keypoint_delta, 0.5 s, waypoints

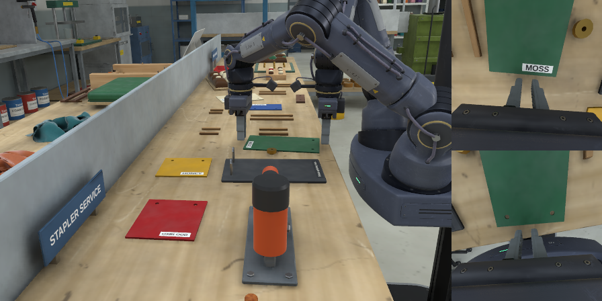R 267 363 1092, 0 100 1, 21 -1 98, 15. L 37 362 1141, 1 100 0, -21 0 -98, 16. Base. Camera 388, -1 34 94, 100 2 0

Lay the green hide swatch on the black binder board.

R496514501500500499500500499 L503514499 B500500500
